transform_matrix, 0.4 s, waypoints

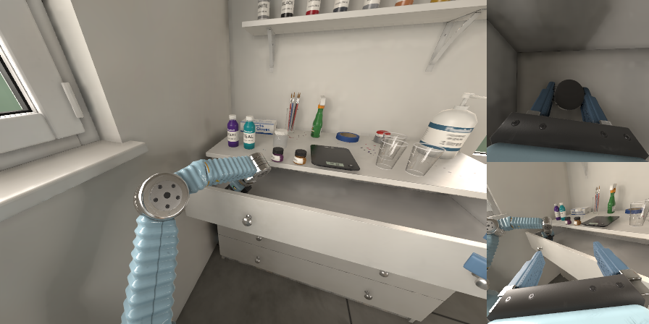R 341 -291 935, 69 72 -7, 72 -69 3, 94. L 585 267 725, 15 57 -81, 97 -26 0, 50. Camera 58 28 1181, 84 28 -46, 32 -95 0
right matrix: 0.030 0.722 0.692 0.341 0.068 -0.692 0.719 -0.291 0.997 0.025 -0.070 0.935; gripper: 0.094
left matrix: 0.209 0.966 0.152 0.585 0.780 -0.258 0.571 0.267 0.590 -0.001 -0.807 0.725; gripper: 0.050

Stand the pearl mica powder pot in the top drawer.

right matrix: 0.029 0.722 0.692 0.341 0.068 -0.692 0.719 -0.291 0.997 0.026 -0.070 0.935
left matrix: 0.210 0.966 0.151 0.585 0.779 -0.258 0.571 0.266 0.591 -0.002 -0.807 0.725; gripper: 0.075
